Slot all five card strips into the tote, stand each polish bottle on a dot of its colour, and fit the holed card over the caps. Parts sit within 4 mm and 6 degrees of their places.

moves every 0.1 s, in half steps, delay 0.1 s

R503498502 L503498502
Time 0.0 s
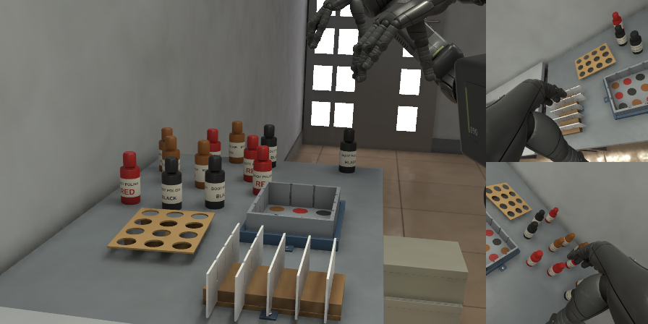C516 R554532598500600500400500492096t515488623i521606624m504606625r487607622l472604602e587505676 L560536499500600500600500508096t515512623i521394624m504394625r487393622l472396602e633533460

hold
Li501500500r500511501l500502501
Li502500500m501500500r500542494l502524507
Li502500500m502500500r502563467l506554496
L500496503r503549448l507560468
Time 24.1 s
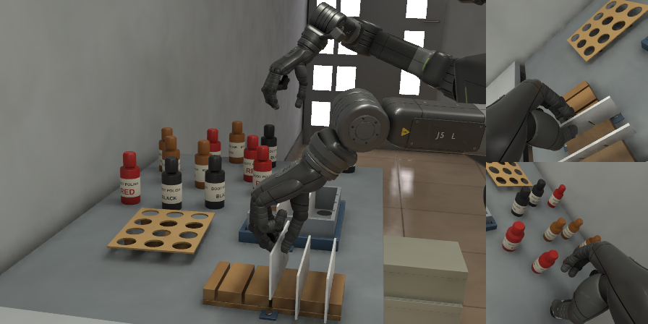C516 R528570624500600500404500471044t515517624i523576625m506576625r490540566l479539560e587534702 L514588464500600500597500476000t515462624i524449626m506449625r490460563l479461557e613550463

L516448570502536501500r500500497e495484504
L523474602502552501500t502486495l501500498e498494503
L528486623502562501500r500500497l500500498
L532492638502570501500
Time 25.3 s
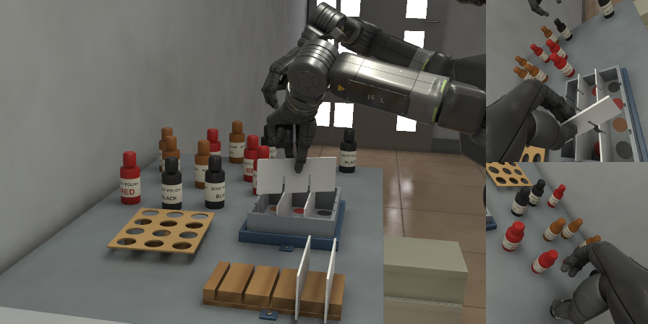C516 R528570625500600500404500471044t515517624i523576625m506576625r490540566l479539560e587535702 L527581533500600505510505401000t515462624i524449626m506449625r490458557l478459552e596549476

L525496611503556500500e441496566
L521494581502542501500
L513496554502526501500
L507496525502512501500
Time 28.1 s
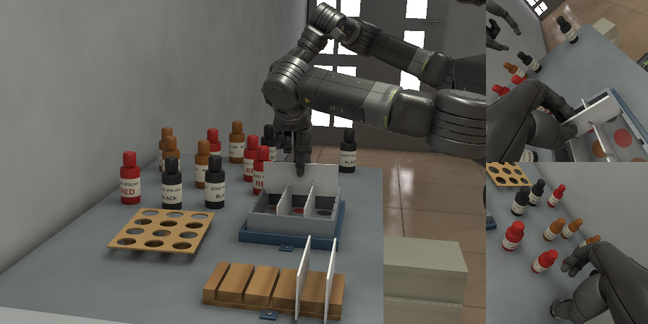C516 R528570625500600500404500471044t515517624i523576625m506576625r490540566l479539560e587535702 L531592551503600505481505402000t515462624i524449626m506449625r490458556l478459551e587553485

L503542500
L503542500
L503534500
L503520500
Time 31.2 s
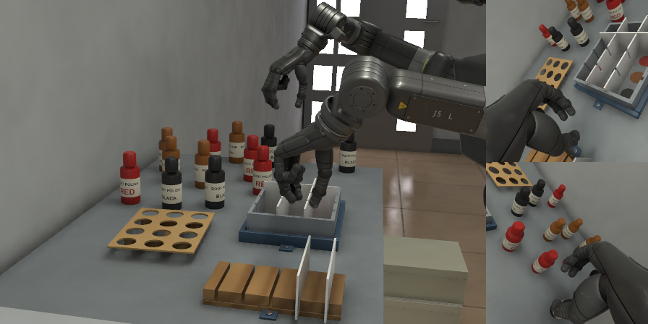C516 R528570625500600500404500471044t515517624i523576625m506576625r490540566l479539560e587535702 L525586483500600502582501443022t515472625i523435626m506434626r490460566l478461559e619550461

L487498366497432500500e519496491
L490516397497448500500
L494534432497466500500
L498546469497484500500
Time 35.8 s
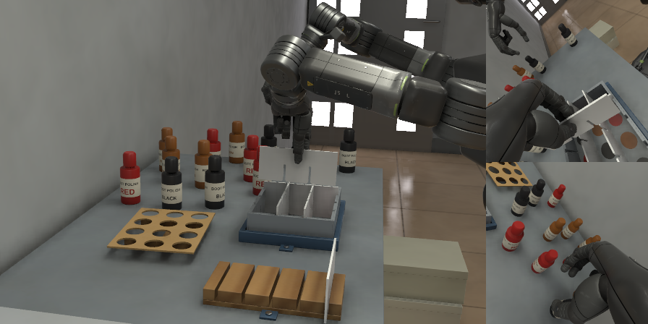C516 R528570625500600500404500471044t515517624i523576625m506576625r490540566l479539560e587535702 L528581539501600506478506403000t515460624i523447626m506447625r490458556l478458551e588548484

hold
hold
hold
L502500497
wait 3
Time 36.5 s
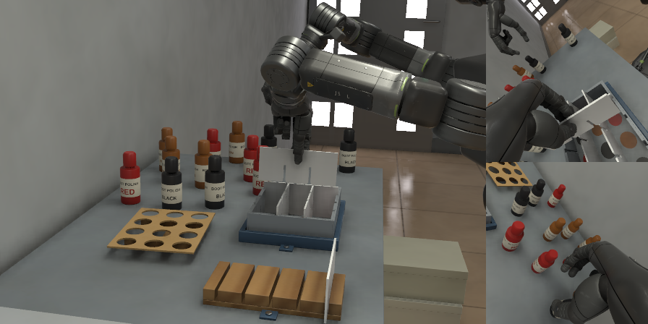C516 R528570625500600500404500471044t515517624i523576625m506576625r490540566l479539560e587535702 L528581539501600506479506403000t515460624i523447626m506447625r490458556l478458551e588549484

L501508498501500491500
L500518497502500484500
L500532497
L501534498
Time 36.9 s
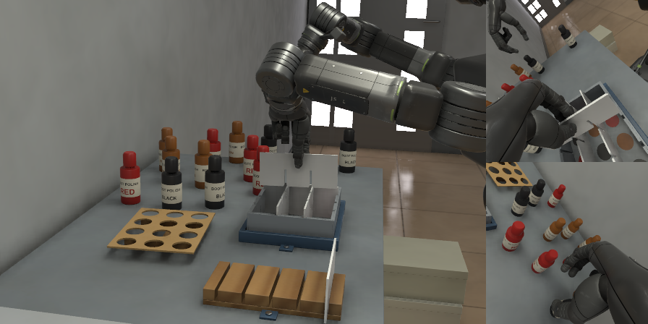C516 R528570625500600500404500471044t515517624i523576625m506576625r490540566l479539560e587535702 L528584538508599507479509403000t515460624i523447626m506447625r490458556l478458551e586551486

L504524498
hold
L503498500
L502498501
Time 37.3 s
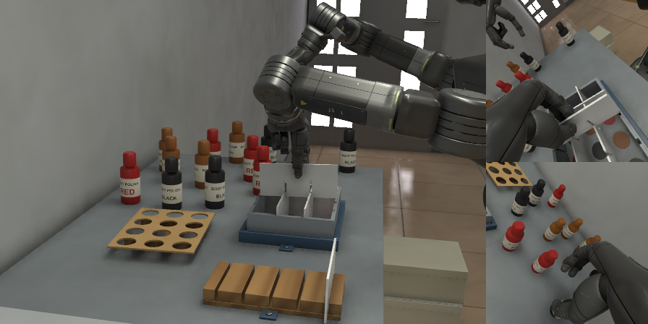C516 R528570625500600500404500471044t515517624i523576625m506576625r490540566l479539560e587535702 L528588538508599507479509403000t515460624i523447626m506447625r490458556l478458551e586552486

hold
hold
L502498501498498499500i498509496r500499500
hold
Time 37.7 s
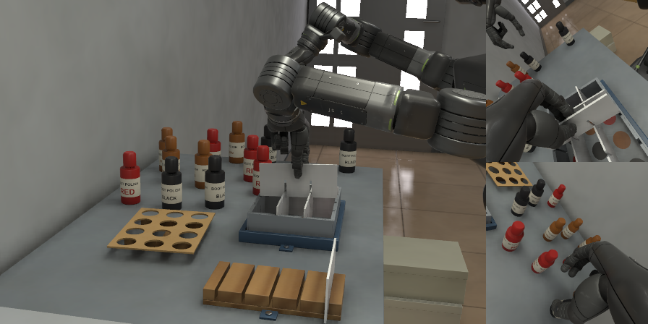C516 R528570625500600500404500471044t515517624i523576625m506576625r490540566l479539560e587535702 L528588538508599507479508403000t515460624i523447626m506447625r490457556l478458551e586552486

L502500501
L502502501
L500506500
L499506502
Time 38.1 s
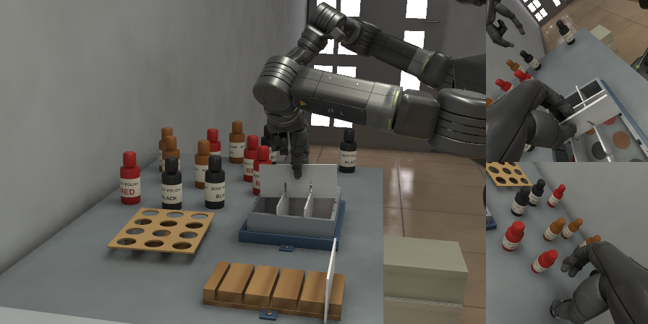C516 R528570625500600500404500471044t515517624i523576625m506576625r490540566l479539560e587535702 L528588538509599506480508402000t515460624i523448625m506447625r490457556l478458551e586553486

L502510501502500504500
L506514499503500510500
L510520497503500510500e517508480
L508526496503500507500e513508485
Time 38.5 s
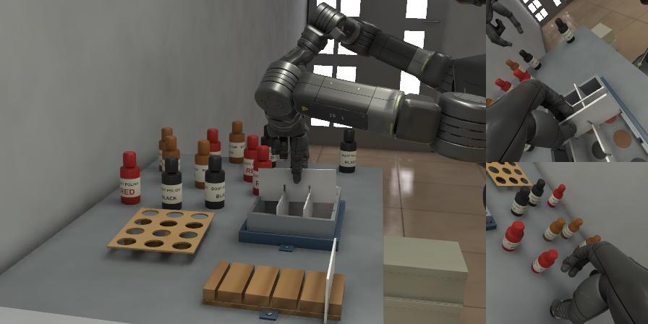C516 R528570625500600500404500471044t515517624i523576625m506576625r490540566l479539560e587535702 L528592538504600508480509402000t515460624i523447625m506447625r490457556l478458551e588554484

L506534499
L503542500
L502542501
L502534501
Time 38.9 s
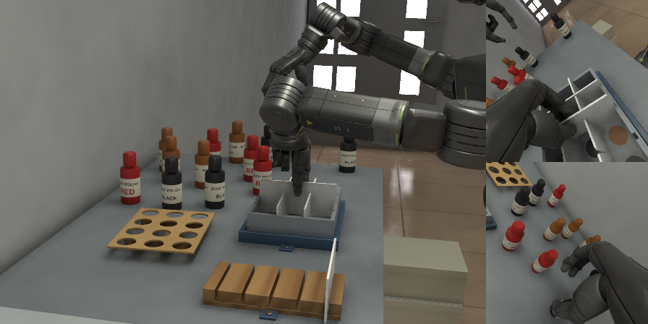C516 R528570625500600500404500471044t515517624i523576625m506576625r490540566l479539560e587535702 L528599538504600508479509403000t515460624i523447625m506447625r490457556l478458551e589557483

L503520500
hold
hold
hold
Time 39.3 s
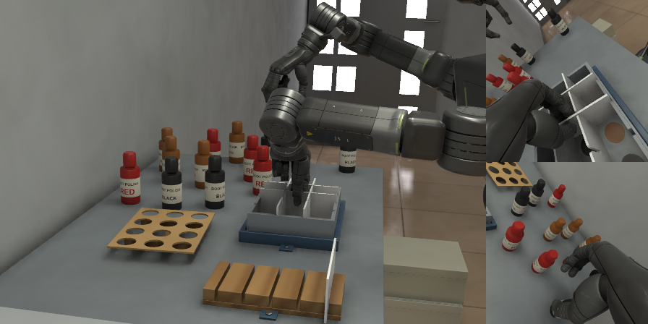C516 R528570625500600500404500471044t515517624i523576625m506576625r490540566l479539560e587535702 L528602538504600508479509403000t515460624i523447625m506447625r490457556l478458551e589559482

L502500501t501490497i499507498m500504499
Lt500497499i500502499m500501499
Lt500501500i500499500m500499500
Lt500501500
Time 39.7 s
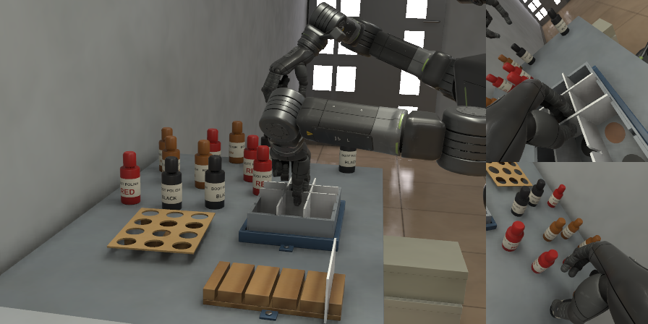C516 R528570625500600500404500471044t515517624i523576625m506576625r490540566l479539560e587535702 L528602538504600508479509403001t515462624i524446626m506446625r490457556l478458551e589559483

Lt500502500i499498500m500498500
Lt500502500i499498500m500498500
L503494500t500505500i500493500m500494500r500501501l500501501
L503488500t500509500i500490500m500491500r500500503l501502504
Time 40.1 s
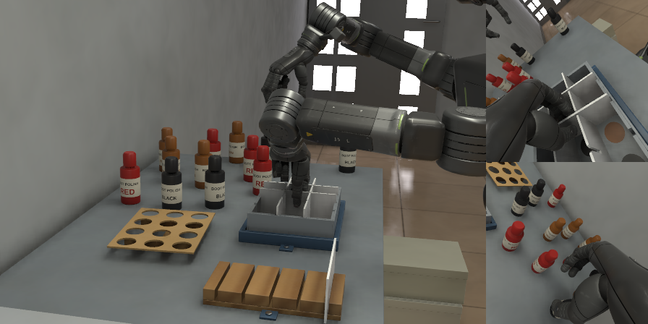C516 R528570625500600500404500471044t515517624i523576625m506576625r490540566l479539560e587535702 L528602538504600508479509403009t514466624i523441626m506441625r490457557l478458552e589559483

L503472500t500507500m500492500r500502506l500501503
L503456500r500501503l501502505
L502436497500496500500r500503504l500500503
L502430487500492500500r500502504l500500503e506464495
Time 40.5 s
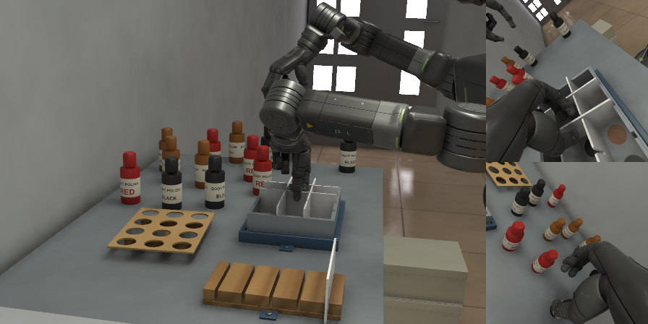C516 R528570625500600500404500471044t515517624i523576625m506576625r490540566l479539560e587535702 L528595538504600508480509402021t514471624i523435626m506435625r490459562l478460556e589556482

L503448458497476500500l500500502
L504474425496460499500
L507494393496440499500r500499501
L509496374497430498500r500499501l501500501
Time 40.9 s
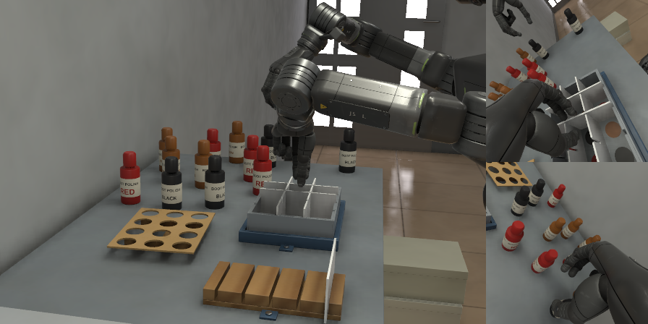C516 R528570625500600500404500471044t515517624i523576625m506576625r490540566l479539560e587535702 L529588526502600507503507400022t515471624i523435626m506435625r490461565l478460558e597552474

L509496362497424498500e594496429
L508496361496422499500e592494440
L508498364496422499500l500501501e587496449
L507498365496424499500e579502461
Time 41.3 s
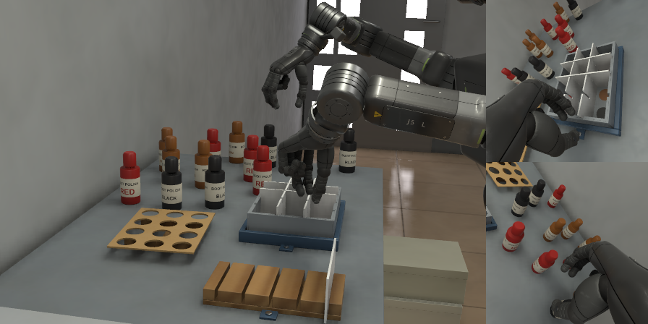C516 R528570625500600500404500471044t515517624i523576625m506576625r490540566l479539560e587535702 L531588500500600505552504414022t515471624i523435626m506435625r490460566l479461559e615552462

L507498365494424498500e574500469
L507496365494424498500e563498476
L508500368494424498500
L505498376496428499500
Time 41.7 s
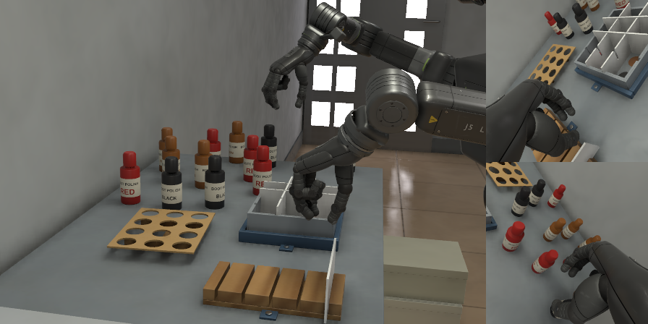C516 R528570625500600500404500471044t515517624i523576625m506576625r490540566l479539560e587535702 L532588474500600502586501450022t515471624i523435626m506435625r490460566l479461560e628552457

L504506400496442499500
L505514430496460499500
L504528463496478499500
L502534487
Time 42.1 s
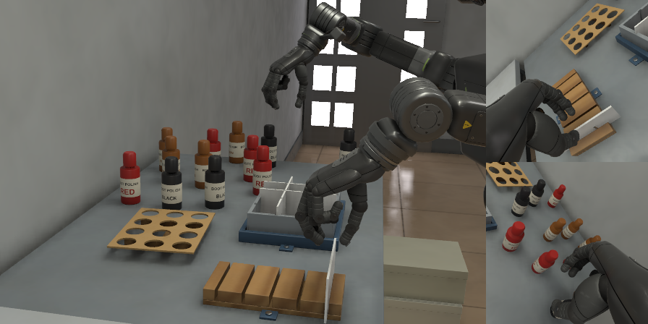C516 R528570624500600500404500471044t515517624i523576625m506576625r490540566l479539560e587535702 L533592458500600500598500478022t515471624i523435626m506435625r490460566l479461560e633553456

L500526500500498500500
hold
hold
hold
